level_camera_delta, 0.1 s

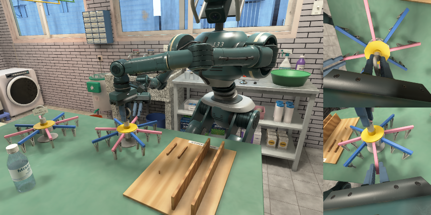R -139 391 894, -13 65 -75, -99 0 17, 12. L -163 341 758, 0 100 0, -59 0 -80, 19. Base. Camera 462, -1 37 93, 100 4 0

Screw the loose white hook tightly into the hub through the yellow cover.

R500500500 L500501500500500500482 B500500500
